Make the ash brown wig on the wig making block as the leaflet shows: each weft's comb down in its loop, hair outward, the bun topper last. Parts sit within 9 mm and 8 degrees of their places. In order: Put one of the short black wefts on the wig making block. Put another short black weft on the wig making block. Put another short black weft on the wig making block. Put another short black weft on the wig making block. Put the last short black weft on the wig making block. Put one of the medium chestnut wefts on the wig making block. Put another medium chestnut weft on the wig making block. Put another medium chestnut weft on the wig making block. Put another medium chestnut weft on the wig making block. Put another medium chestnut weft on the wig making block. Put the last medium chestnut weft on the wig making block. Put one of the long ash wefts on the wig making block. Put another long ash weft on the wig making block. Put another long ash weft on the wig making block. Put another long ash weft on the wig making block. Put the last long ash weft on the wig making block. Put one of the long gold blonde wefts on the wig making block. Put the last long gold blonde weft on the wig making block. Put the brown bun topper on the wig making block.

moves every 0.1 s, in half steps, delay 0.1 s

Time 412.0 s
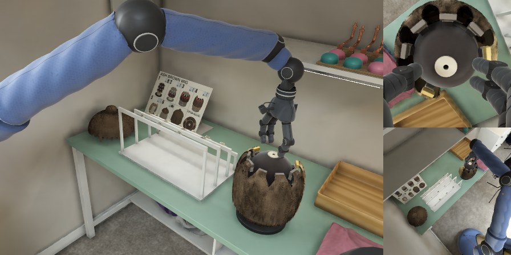C528 R580635469499600500473499596072t500452676i515546678m485546678e472534426

R500498498
R496496500
hold
hold
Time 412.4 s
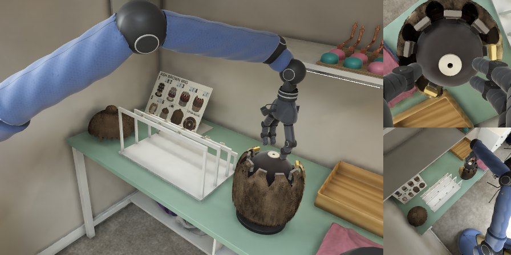C528 R581635468500600500473500596072t500452676i515546678m485546678e472534425

hold
R498498502
R496498503
R496498503
hold
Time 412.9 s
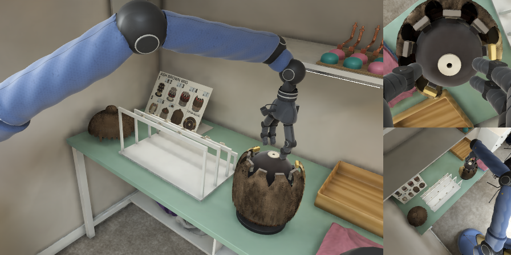C528 R581635469500600500473500596072t500452676i515546678m485546678e472534426

hold
R482494512
R467492526498500500500
R451490538
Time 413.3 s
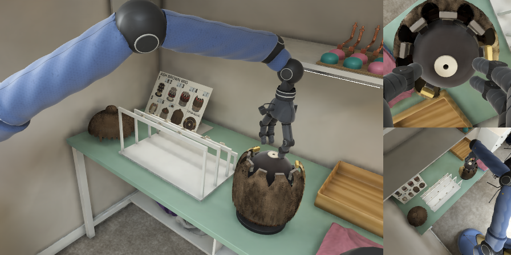C528 R578634472500600499473500596072t500452676i515546678m485546678e471532425

R440492549498500502500
R428494560496500501500
R419498573496500501500
R405502583498500504500
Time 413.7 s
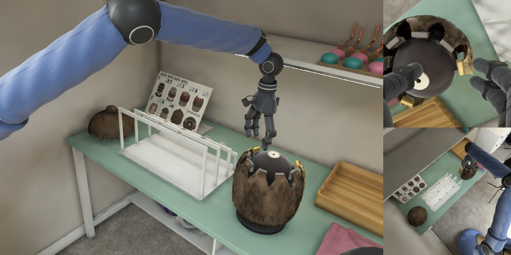C528 R563634484500600497473503596072t500452676i515546678m485546678e468527425

R399504586498500504500e495492526
R398506588498500504500
R396506590498500504500
R396508588
